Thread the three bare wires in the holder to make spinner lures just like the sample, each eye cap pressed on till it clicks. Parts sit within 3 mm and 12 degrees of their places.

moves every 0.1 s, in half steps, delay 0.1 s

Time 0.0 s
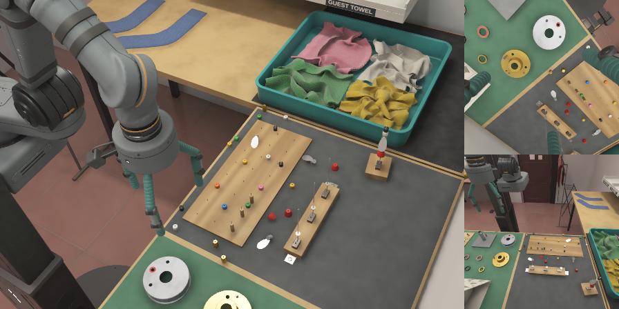C548 R449689390500600500415500553128e409585421

hold
B502500497
B506500488
B512500475
B518500463
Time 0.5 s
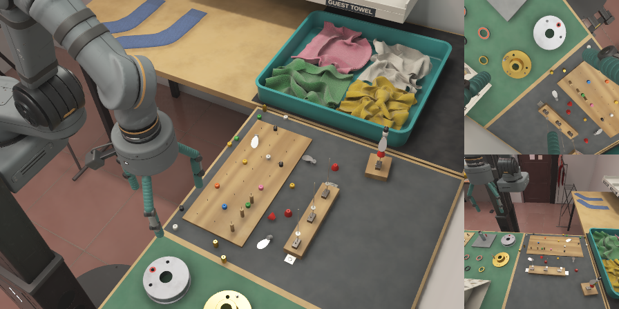C548 R449689388500600500417500556128e410585420

B523501452
B528502443
B532503435
B536505429
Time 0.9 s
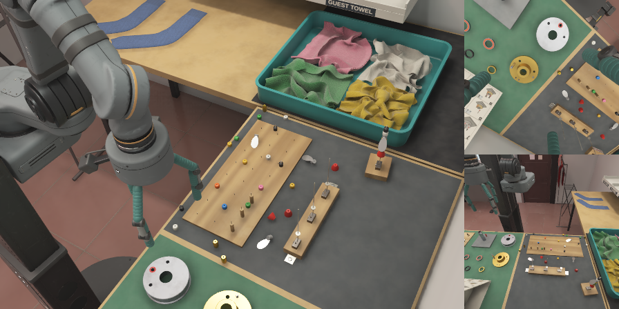C548 R446689382500600500428500569128e413585421

B537508426
B537510424
B537512423
B535514426
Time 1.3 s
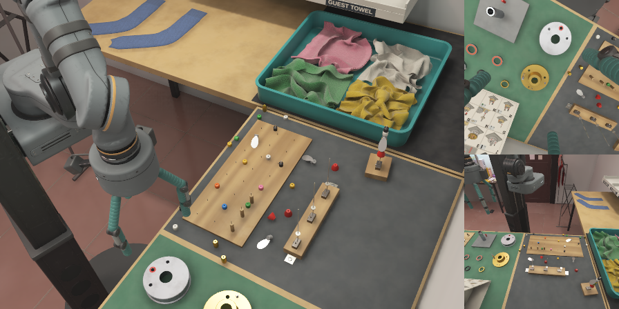C548 R439689378500600500445500584128e416585423

B532515430
B528515436
B523514444
B518512453
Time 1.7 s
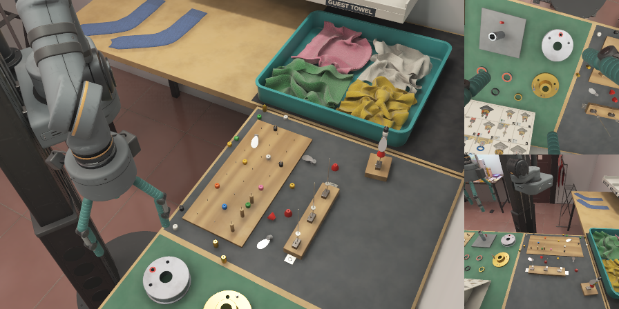C548 R430689378500600500463500593128e416585426

B514510464
B509507476
B503503488
hold
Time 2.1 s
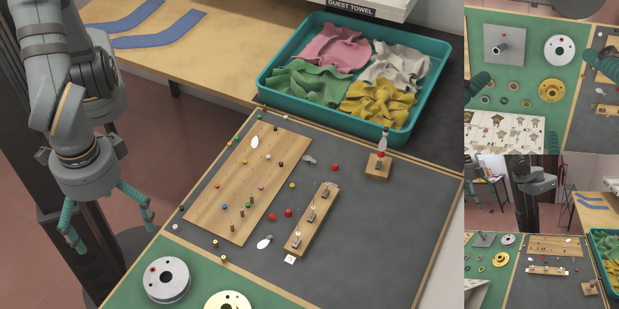C548 R425689378500600500470500595128e415585427

hold
hold
hold
hold
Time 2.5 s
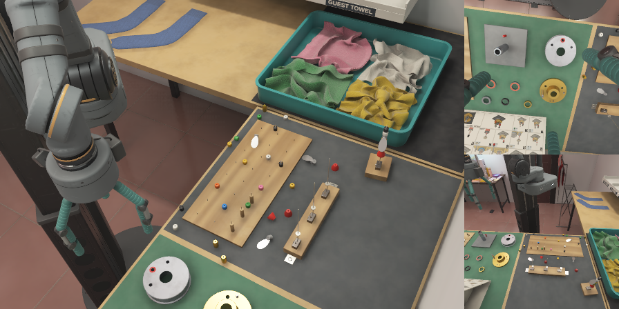C548 R425689378500600500470500595128e415585427

hold
hold
hold
hold
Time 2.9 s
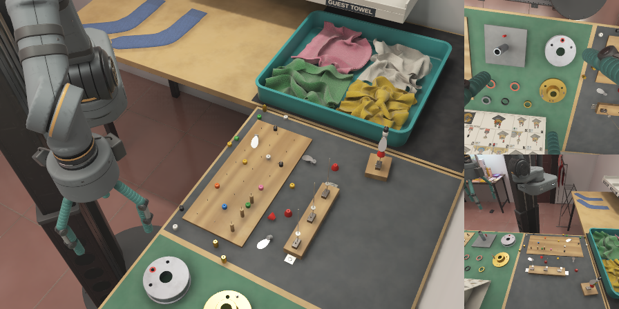C548 R425689378500600500470500595128e415585427

R523498518500500500460
R547500536500502500460
R573512556500504500460
R586526569500506500460
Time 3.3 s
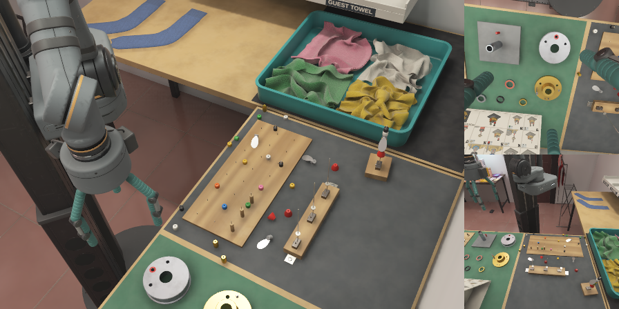C548 R434690385500600500472500596115e419585432

R591532573500508500460
R593534574500510500460
R595538575500510500460
R595542573501510498460
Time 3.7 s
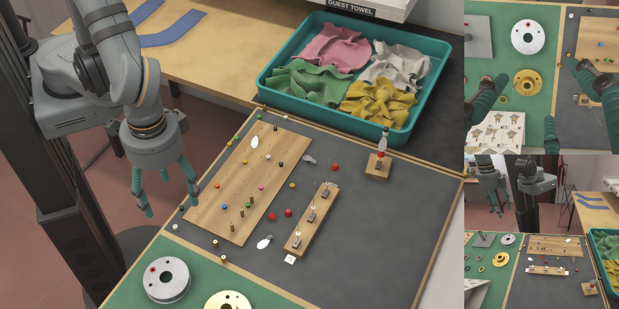C548 R454698401499600500478500598079e431585439

R598542572501510498460
R596540572501512498464
R598538572501512498500
R598536572499512497500
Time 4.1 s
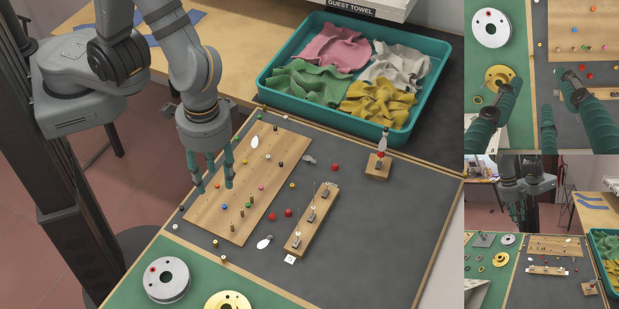C548 R475707417499600500487500599043e447588443

R597534570499512497500
R596534572501512498500
R597536574501512498500
R598538572499514497500
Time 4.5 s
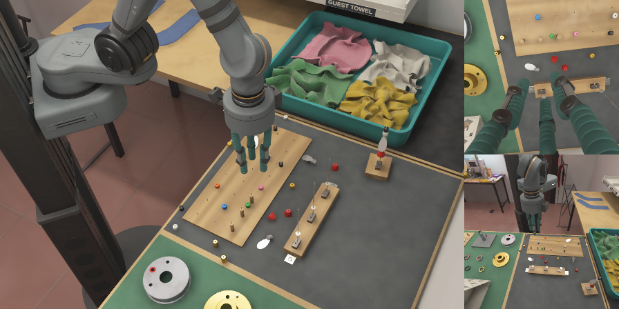C548 R496715433498600500496500600034e464595451

R598536572499514497500
R594534572501512498500
R593538570502512496500
R594540568500512496500
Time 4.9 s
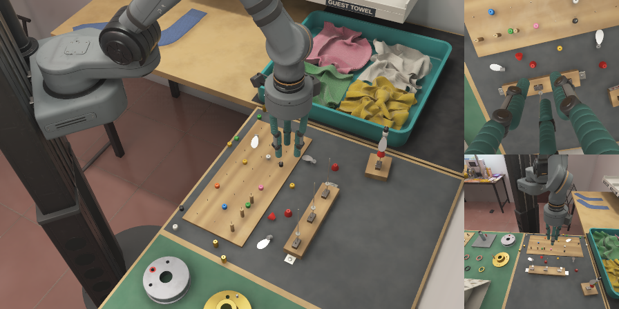C548 R516723450498600500506500600034e480605460

R595540569499510497500
R595538573499510497500
R595544571500510496500
R588556565502510496500
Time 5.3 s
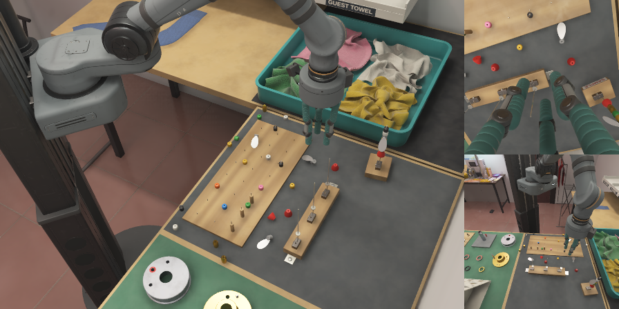C548 R536732466498600499514501599034e493619471

R566582548502508496500
R540604528500506496500
R519614511500506496500
R506610501
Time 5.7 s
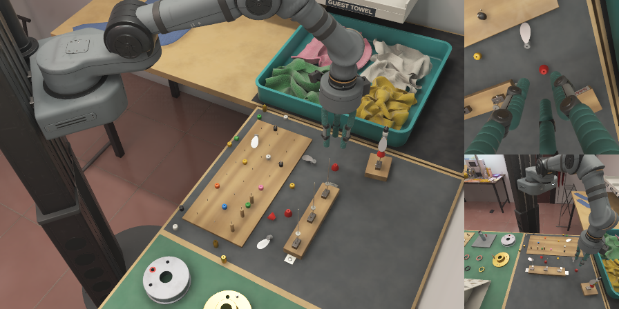C548 R545753474498600500519501598034e501641476

R503586495
R502558492
R502528492
hold
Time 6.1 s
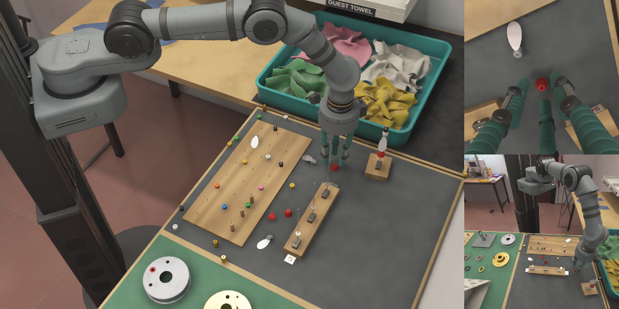C548 R545767473499600500520500598034e502652476

R502500496
hold
hold
R504506495
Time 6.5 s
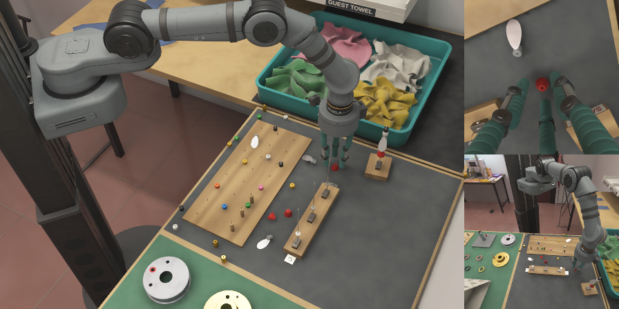C548 R545767473500600500520500598034e502652475

R508514493
R507518495
R503520499
R500518500
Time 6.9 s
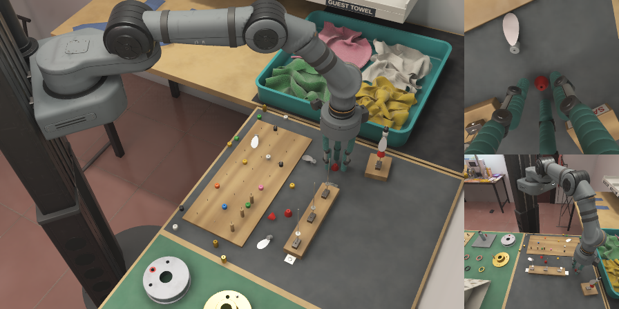C548 R547770472500600500520500598034e502657475

R502514501
R503508499
R500504500
hold
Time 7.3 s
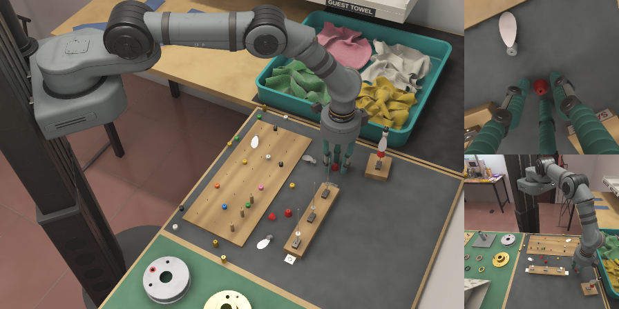C548 R547773472500600500520500598034e502659475

hold
R500500500500500500477
hold
hold
hold
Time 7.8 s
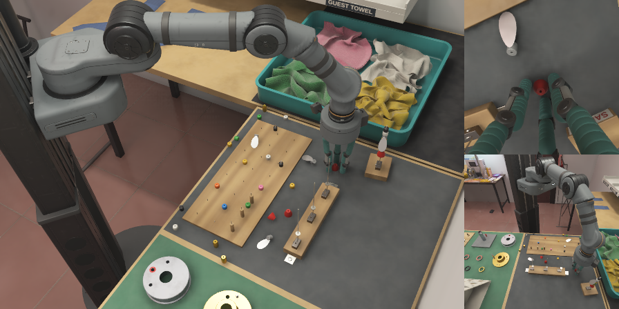C548 R547773472500600500520500598020e502659475

hold
hold
hold
hold
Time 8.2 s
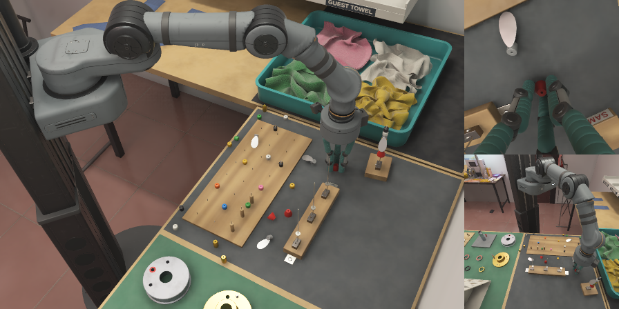C548 R547773472500600500520500598019e502659475

R500496500
R500476500
R499450497
R495422488
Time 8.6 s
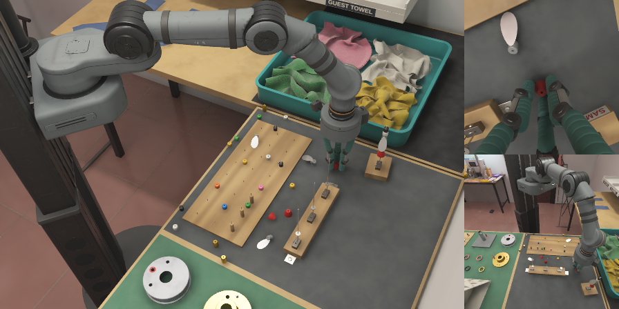C548 R547767472501600500520500598019e502654475

R487404476
R480400464
R476406453
R474408443
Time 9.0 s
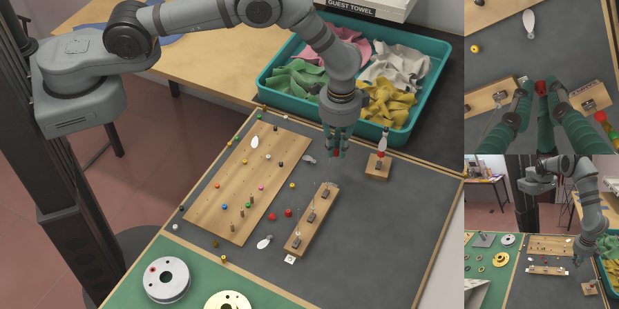C548 R544747465501600500520500598019e499633470

R472410435
R472418435
R472436439
R481474457
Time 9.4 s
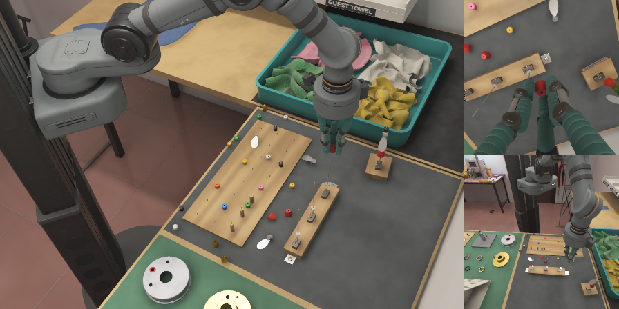C548 R538729451501600500520500598019e491619462

R492508476
R497516492
hold
hold
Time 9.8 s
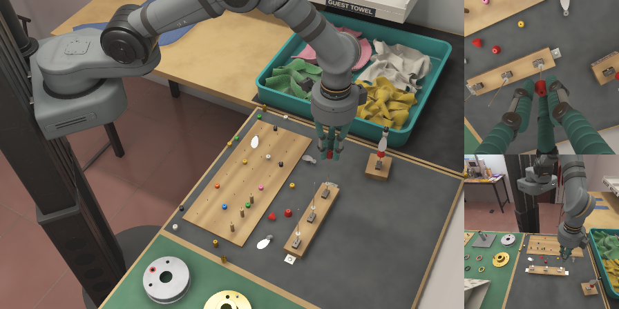C548 R537731448500600500520500598019e491620460

hold
R501500498
R502502496
R500504496
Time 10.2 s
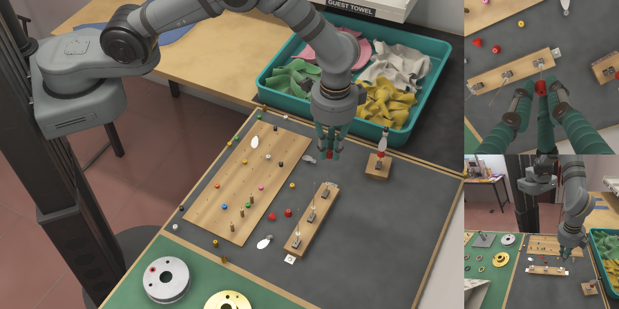C548 R537730448500600500520500598019e491620459

R501506498
R501510498
R503512499
R502510501
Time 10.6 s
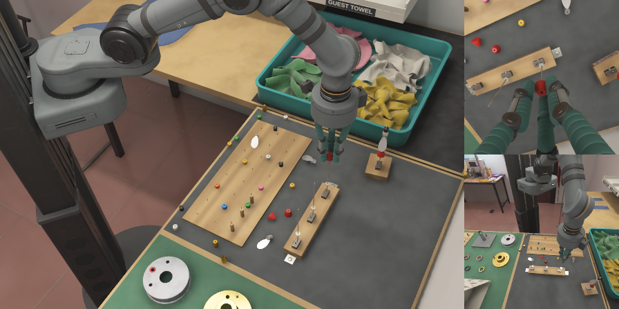C548 R537732448500600500520500598019e492622459

R500506500
hold
hold
hold
hold
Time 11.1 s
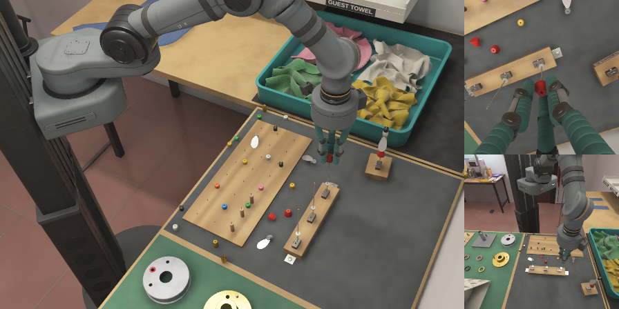C548 R537733448500600500520500598019e492622459

hold
R503498499
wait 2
R500522500
R500544500
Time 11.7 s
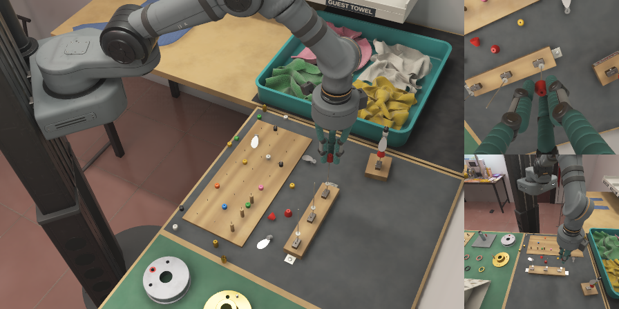C548 R537733448500600500520500598019e493623459

R500564500
R501576498
R501576498
R501564498
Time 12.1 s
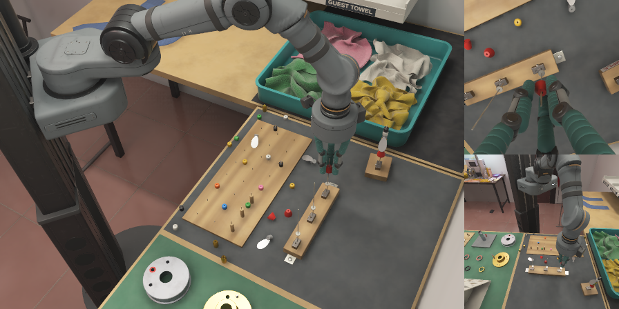C548 R537748447499600500520500598019e497634458

R500546500
R500530500
R500514500
R500504500
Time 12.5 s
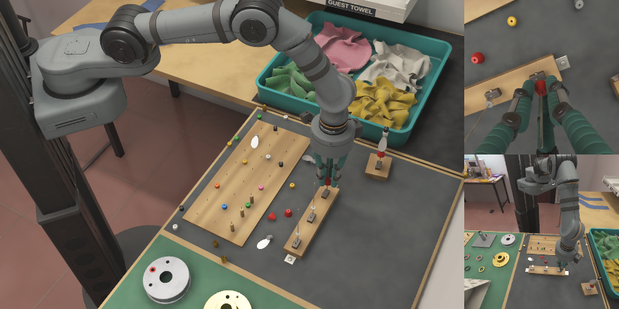C548 R537757447500600500520500598019e499639457

hold
hold
R500500500500500500515
R500500500500500500504
R500484500
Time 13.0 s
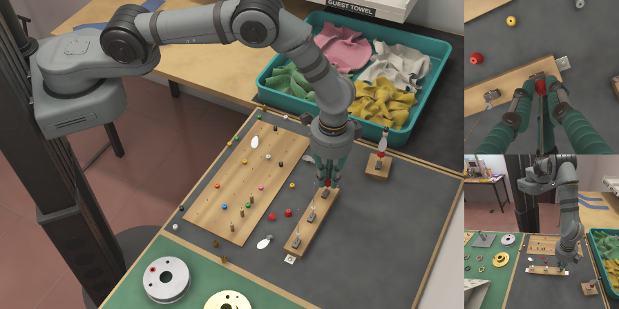C548 R537757447500600500520500598022e498639457

R498454499
R499420497
R500394496
R497380505
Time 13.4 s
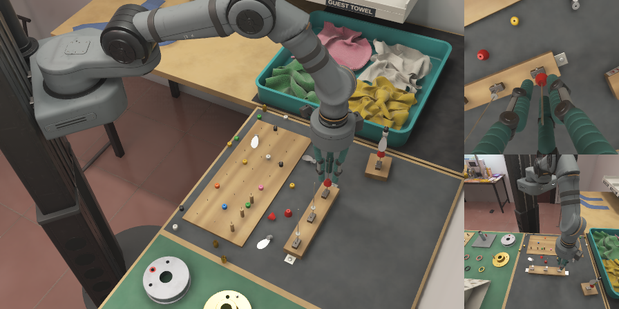C548 R537745447501600500520500598023e495627458

R489382528501498503500
R478422558501492503500
R467482591502486501500
R461530608502480501500
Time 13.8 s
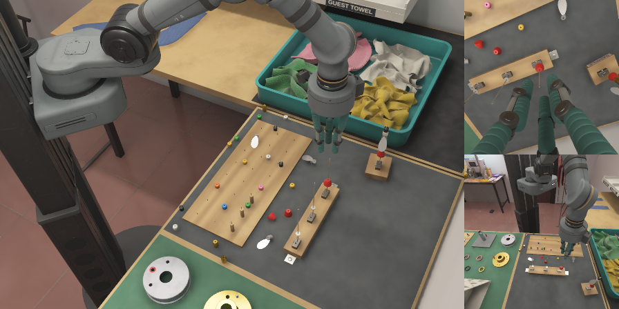C548 R534725455501600500516500599023e488613466

R462548610502476501500
R461550608503474499500
R459550607503472499500
R457550606504470497500
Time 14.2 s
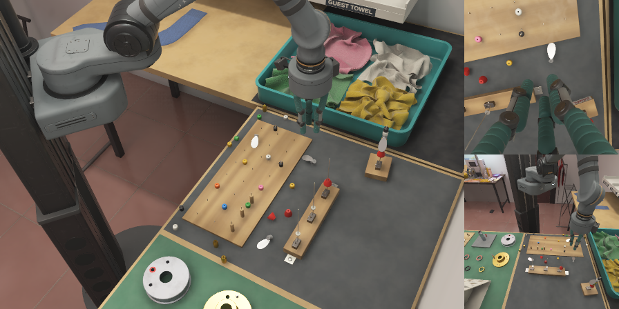C548 R525735479502600502498498600023e489614481

R454550607504470497500
R456550608504470497500
R461552608504470497500
R463550602504472497500
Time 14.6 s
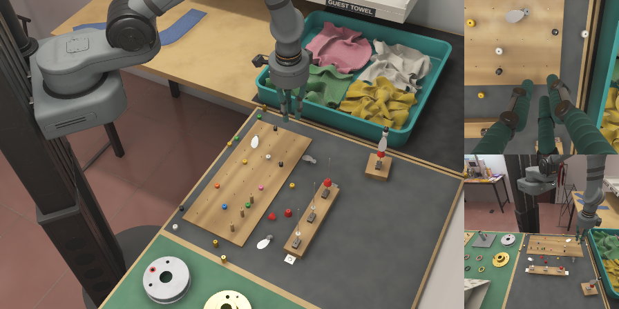C548 R515746502503600504475497597023e491619498

R465544594504476497500
R466540588504480497500
R465542590503482499500
R468544584503484499500
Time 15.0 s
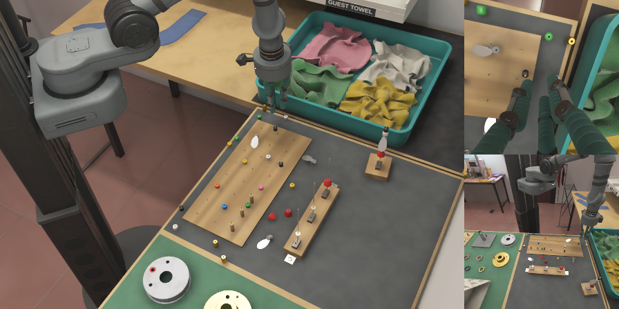C548 R507756522504600506459496591023e490627514

R476538562504490497500
R486528538503494499500
R498512517
R503502508
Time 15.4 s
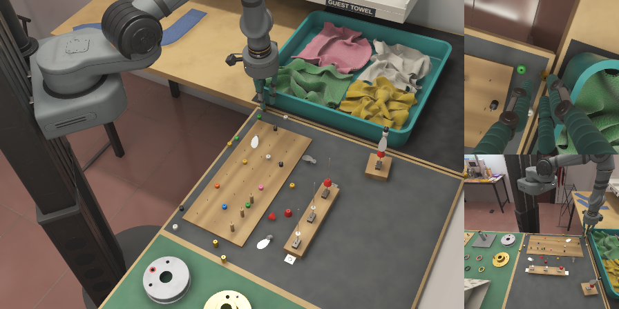C548 R501764533504600506452496588023e487633521

hold
hold
hold
hold
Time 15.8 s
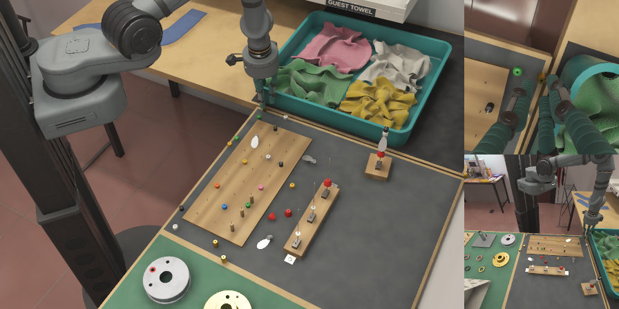C548 R502764534504600507452496588023e487633520

R499504502
R498508504
R496512503
R496512503
